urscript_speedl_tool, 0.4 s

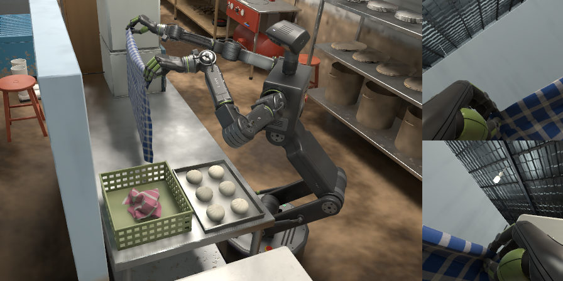R -362 579 1831, -89 45 6, -45 -89 4, 0, tips 18 42 122, 22 56 125, 3 46 125, -13 47 122, -28 49 109. L -192 573 1275, -69 71 -11, 70 70 12, 0, tips 17 -44 122, 21 -58 125, 4 -52 126, -12 -48 122, -28 -51 109. Camera 1804, 4 55 84, 100 -7 0

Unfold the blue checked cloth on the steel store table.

speedl(in_tool([0.000, -0.016, 0.004, 0.02, 0.00, -0.01]), a=5) # right
rq_move(255) # right
set_thumb([0.000, 0.000, 0.000]) # right
set_index([0.000, 0.000, 0.000]) # right
set_middle([0.000, 0.000, 0.000]) # right
set_ring([0.000, 0.000, 0.000]) # right
set_little([0.000, 0.000, 0.000]) # right
speedl(in_tool([-0.001, 0.014, 0.007, -0.05, 0.00, 0.00]), a=5) # left
rq_move(255) # left
set_thumb([0.000, 0.000, 0.000]) # left
set_index([0.000, 0.000, 0.000]) # left
set_middle([0.000, 0.000, 0.000]) # left
set_ring([0.000, 0.000, 0.000]) # left
set_little([0.000, 0.000, 0.000]) # left
